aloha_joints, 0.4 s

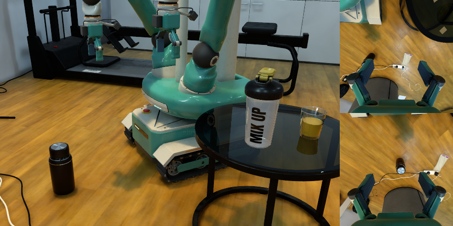R joints -36 40 78 -17 75 43, 470 41 537, 0 0 -100, 0 100 0, 96. L joints 15 -8 104 -20 79 -12, 328 380 603, 0 0 -100, 0 100 0, 96. Torso joints 23. Camera 829 1349 846, -43 -82 -38, -89 46 1
[0.258, -0.137, 1.823, -0.344, 1.375, -0.204, 1.00, -0.635, 0.690, 1.369, -0.290, 1.307, 0.742, 1.00, 0.023]

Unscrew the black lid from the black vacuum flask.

[0.232, -0.114, 1.848, -0.349, 1.340, -0.256, 1.00, -0.597, 0.678, 1.426, -0.284, 1.253, 0.735, 1.00, 0.023]
